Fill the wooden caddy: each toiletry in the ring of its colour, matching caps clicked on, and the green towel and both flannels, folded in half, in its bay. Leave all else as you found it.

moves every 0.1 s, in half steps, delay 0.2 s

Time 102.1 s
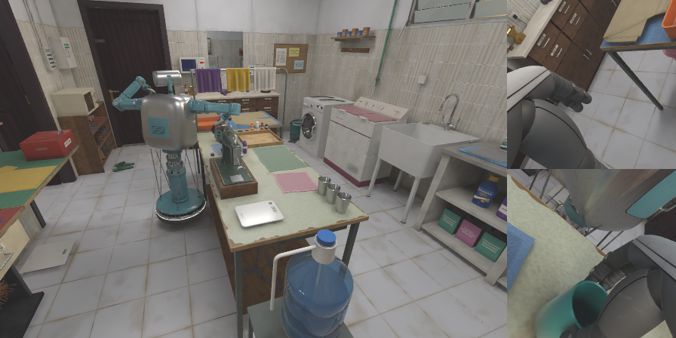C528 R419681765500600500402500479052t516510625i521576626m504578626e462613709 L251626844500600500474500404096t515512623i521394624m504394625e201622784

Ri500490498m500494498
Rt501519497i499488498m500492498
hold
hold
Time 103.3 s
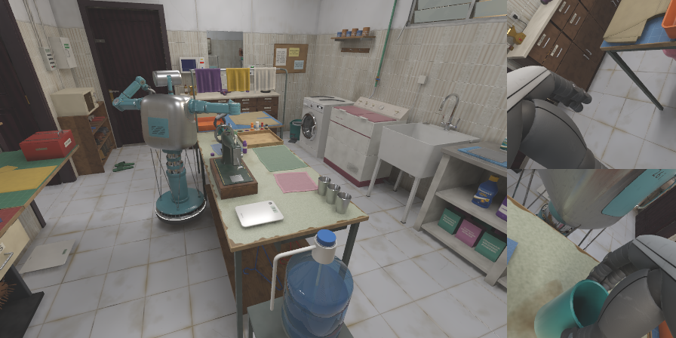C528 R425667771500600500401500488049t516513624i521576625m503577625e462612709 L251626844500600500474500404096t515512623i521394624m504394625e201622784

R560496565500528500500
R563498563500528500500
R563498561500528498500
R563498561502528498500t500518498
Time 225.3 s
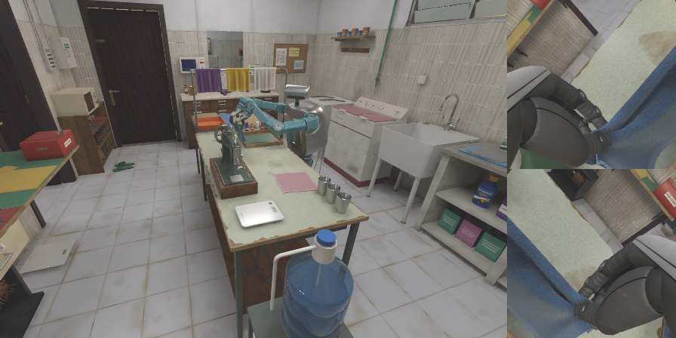C528 R459662777500600500411501454001t516542623i521559626m504557624e507632856 L473662735500600500599500514000t519459623i524442625m504445623e546647695

R539528523 L541528523e508504477
R538532518 L540534519e510504475
R538534516 L538534516e510502475
R538536514 L538534514e510500477
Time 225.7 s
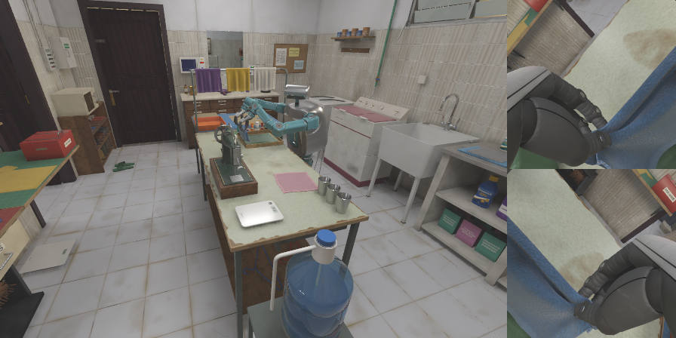C528 R467666782500600500411500454001t516542623i521559626m504557624e510634862 L480666740500600500599500514000t519458623i524442625m504445624e547648691

R537538512 L537536512e510502477
R537538512 L537538512e509510483
R537538512 L537538512
R539536512 L539538512
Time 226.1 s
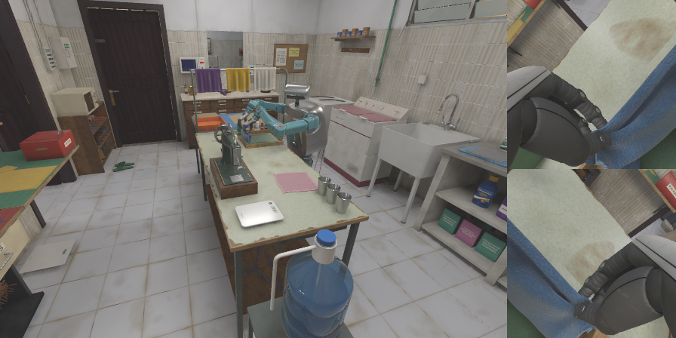C528 R476674786500600500411500454001t516542623i521559626m504557624e513638869 L490674743500600500599500514000t519458623i524442625m504445624e549649686

R539536512 L539536512500500498500
R539534512 L539534512
R540532515502500498500 L540532513
R544530515 L542528515e506506491
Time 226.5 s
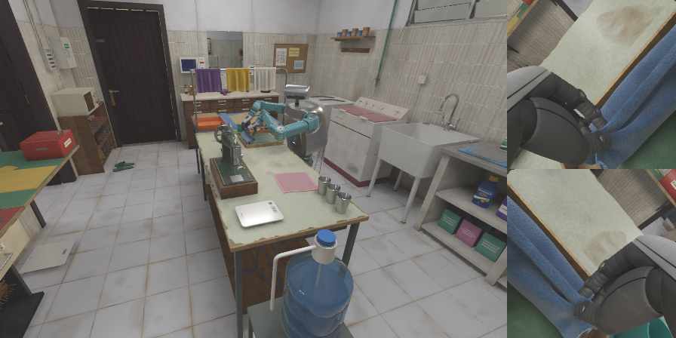C528 R483681788500600500411500454001t516542623i521559626m504557624e515640872 L497681746500600500599500514000t519458623i524442625m504445624e551653685

R542526513 L542526515e502492490
R533520511 L533520511e501494492
R521514507 L519512505
L510504504
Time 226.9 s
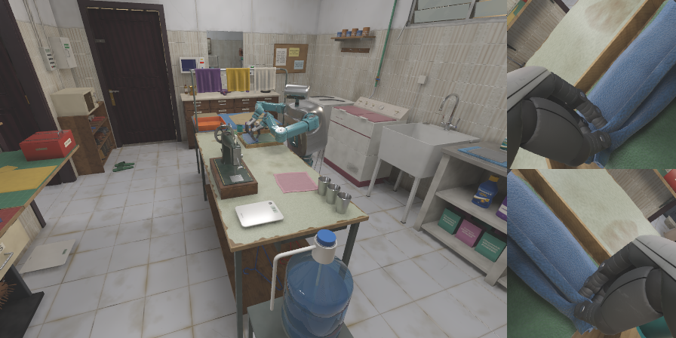C528 R492688791501600501411501454001t516542623i521559626m504557624e518643875 L506688749500600500599500513000t519458623i524442625m504445624e552655683

L504502501
hold
hold
Rt503524489 Lt500477489
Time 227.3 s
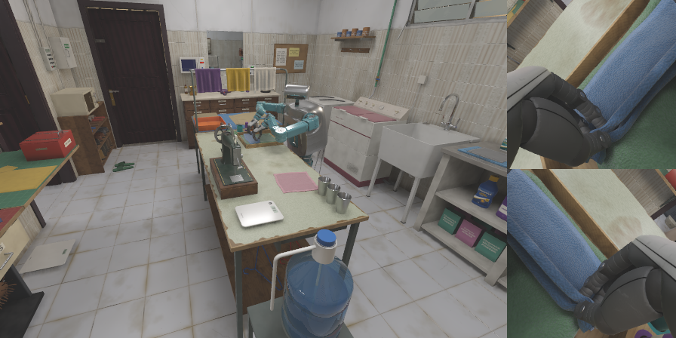C528 R495689792501600501411501454001t516542623i521559626m504557624e519643876 L509689750501600500599499514000t519458623i524442625m504445624e552655683

Rt502514494i500488495m501499498 Lt499487494i497510495m501500499
Rt500494500i500503499m501509501 Lt497507500i498496499m500489501
Rt499479501i500514500m500516501 Lt496521501i498486500m500483501
Rt499477501i500516500m500516501 Lt497524502i499484501m500482502
Rt499481501i500514500 Lm500489501
Rt500492500i500505500m500504500 Lt500507500i499495500
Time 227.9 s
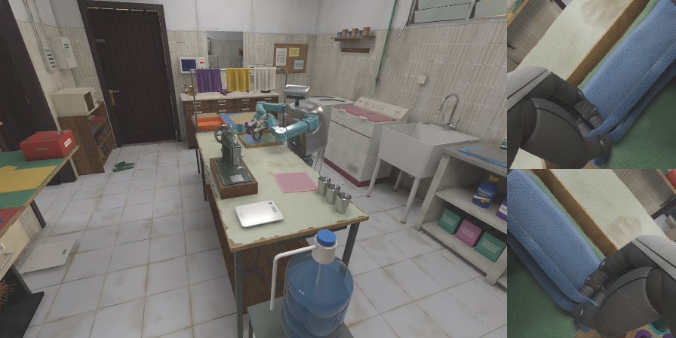C528 R495689792501600501411501454013t516536623i521563625m504565625e519643876 L509689750501600500599499514013t516465623i522437625m504436624e552655683

Rt500498500 Lm500499500
Rt500501500i500499500 Lt500499500i500501500
Lm500501500
hold
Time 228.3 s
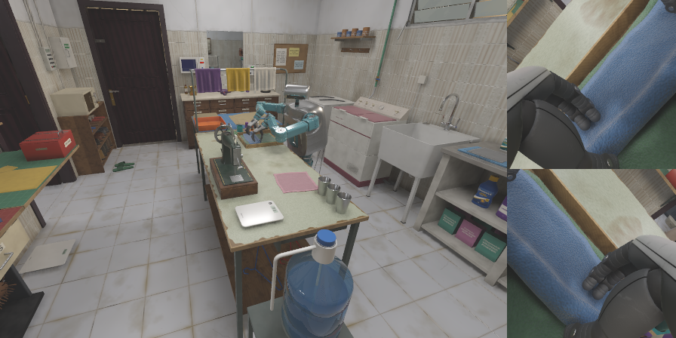C528 R495689792501600501411501454041t515519624i521575625m504574625e519643876 L509689750501600500599499514040t515481624i521426626m504425625e552655683

R504498501 L502498500
R506496503 L506496503
R506496503 L508496503e498490498
R506496503 L508496503e499484496
R508494501 L506494501e499482496
